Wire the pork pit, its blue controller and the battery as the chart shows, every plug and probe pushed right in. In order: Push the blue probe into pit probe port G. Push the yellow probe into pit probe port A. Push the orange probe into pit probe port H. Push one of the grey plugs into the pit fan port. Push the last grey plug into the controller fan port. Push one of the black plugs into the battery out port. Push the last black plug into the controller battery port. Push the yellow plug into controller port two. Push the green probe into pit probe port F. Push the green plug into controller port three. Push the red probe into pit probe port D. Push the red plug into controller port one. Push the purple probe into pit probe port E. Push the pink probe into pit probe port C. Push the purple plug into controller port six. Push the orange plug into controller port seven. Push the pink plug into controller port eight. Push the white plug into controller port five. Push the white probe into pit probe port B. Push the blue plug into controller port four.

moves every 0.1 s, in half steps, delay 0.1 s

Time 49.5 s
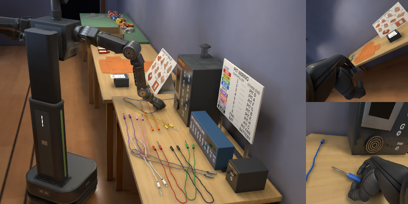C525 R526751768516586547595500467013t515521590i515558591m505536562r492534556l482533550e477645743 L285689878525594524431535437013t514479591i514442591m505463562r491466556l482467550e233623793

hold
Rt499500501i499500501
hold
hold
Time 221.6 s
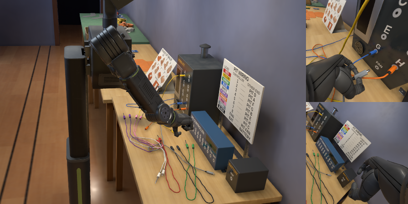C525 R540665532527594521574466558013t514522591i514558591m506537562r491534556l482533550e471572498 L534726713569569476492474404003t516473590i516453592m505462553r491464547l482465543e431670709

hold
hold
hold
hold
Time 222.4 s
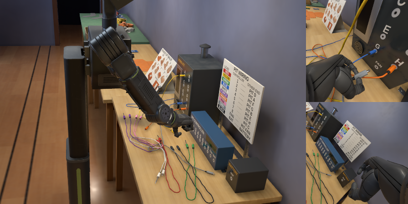C525 R540665533527594521574466558013t514522591i514558591m506537562r491534556l482533550e471572498 L535727713569569476492474404003t515473590i516453592m505462553r491464547l482465543e431670709

L510502505497496502500
L524508509491492505500
L546522514486486511500
L563540518483478518500
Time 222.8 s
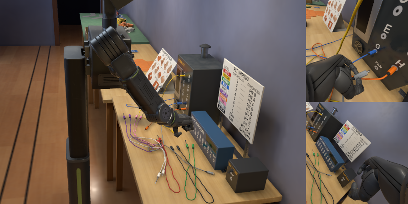C525 R540665533527594521574466558013t514522591i514558591m506537562r491534556l482533550e471572498 L538728715568570476497471404003t515473591i516453592m505462553r491464547l482465543e435672708

L567560518484474524500t501490496i502510494
L563570515486472527500t501489495i502511493
L547562509490476525500t502486493i503513492e597516471
L531548505493482519500t502485492i503514491
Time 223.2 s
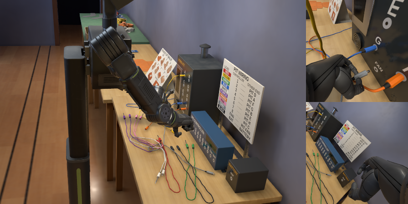C525 R540665533527594521574466558013t514522591i514558591m506537562r491534556l482533550e471572498 L549739717561576479515463408002t515473590i515453592m505462553r491464547l482465543e452676703

L515528502t502483491i504515490
L507514503499494505500t501484492i503514491
L501504502t501489495i502510494
Lt500492496i501508496
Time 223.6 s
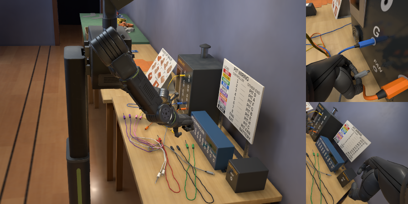C525 R540665533527594521574466558013t514522591i514558591m506537562r491534556l482533550e471572498 L551742718559579481521462410002t515473590i516453592m505462553r491464547l482465543e458677702

Li501508496
hold
hold
L504500502505500504500
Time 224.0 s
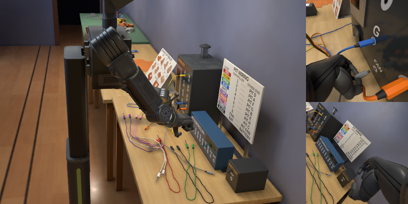C525 R540665533527594521574466558013t514522591i514558591m506537562r491534556l482533550e471572498 L551742718559579481521463410003t515473590i515453592m505462553r491464547l482465543e458677702

L509502504510500508500
L515502505513500513500
L516502507516500514500
hold
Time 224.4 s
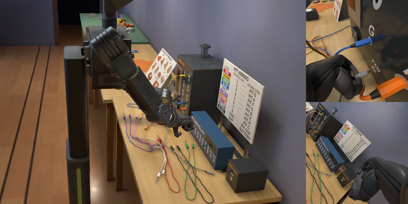C525 R540665533527594521574466558013t514522591i514558591m506537562r491534556l482533550e471572498 L552743718554583486523469408003t515473590i515453592m505462553r491464547l482465543e462677700

L505502504
hold
Lt501489496i502510495
Lt501487494i502511493
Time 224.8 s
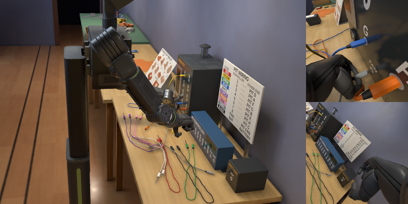C525 R540665533527594521574466558013t514522591i514558591m506537562r491534556l482533550e471572498 L553743719552585488524472407003t515473590i515453592m505462553r491464547l482465543e464677700

Lt502486493i503513492
L501500502t502483491i503515490
L502502503501502497500t502482491i503516489
L504502502
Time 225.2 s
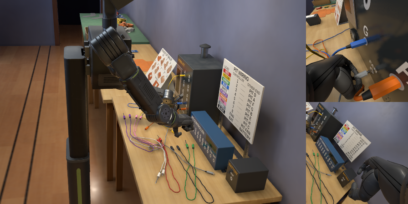C525 R540665533527594521574466558013t514522591i514558591m506537562r491534556l482533550e471572498 L553743719552584488524472407002t515473590i516454592m505462553r491464547l482465543e464677700

L505502504501502495500t501487494i502512493
L508500505t501489495i502510494
L508500505t501487494i502512493
Lt502485493i502513491
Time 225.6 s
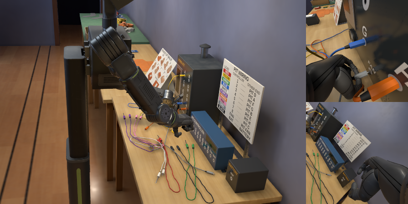C525 R540665533527594521574466558013t514522591i514558591m506537562r491534556l482533550e471572498 L555743719554583488522472407002t514473590i517453592m505462553r491464547l482465543e465677700

Lt502484492i502515490
Lt503482491i503516489
L501502502
hold
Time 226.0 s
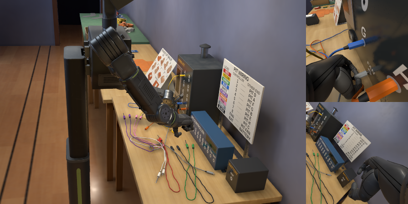C525 R540665533527594521574466558013t514522591i514558591m506537562r491534556l482533550e471572498 L555743719554583488522472407002t514472590i516453592m505462553r491464547l482465543e465677700

hold
hold
L502500499501500502500
L502500499511500503500
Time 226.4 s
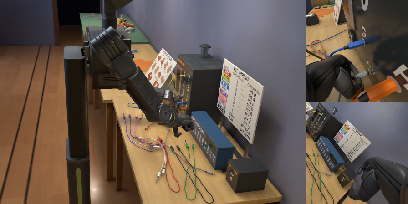C525 R540665533527594521574466558013t514522591i514558591m506537562r491534556l482533550e471572498 L555743719554583488522472407002t514472590i516453592m505462553r491464547l482465543e465677700

L502498499519500505500
L502500499508500502500
L503500501490500499500
L503500501474500495500
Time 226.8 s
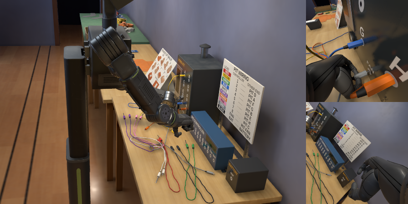C525 R540665533527594521574466558013t514522591i514558591m506537562r491534556l482533550e471572498 L555743719553584492523477405002t514472590i515453592m505462553r491464547l482465543e466677699

L503500501470500493500
L503500501488500496500
L503498501507500500500
L503498501514502503500
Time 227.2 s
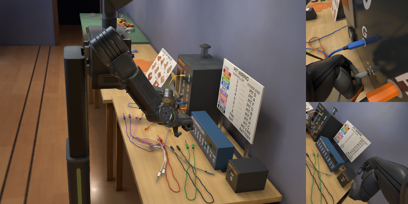C525 R540664533527594521574466558013t514522591i514558591m506537562r491534556l482533550e471572498 L555743719555582484522468408002t514472590i516453592m505462553r491464547l482465543e465677700

L502498499511502503500
hold
hold
hold
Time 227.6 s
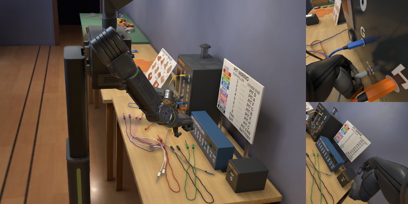C525 R540665533527594521574466558013t514522591i514558591m506537562r491534556l482533550e471572498 L555743719554583488522472406002t514472590i515453592m505462553r491464547l482465543e465677699

L503500501503500501500
L504500500514500503500
L506498499530500507500
L506498499541500510500
L509498499547500511500
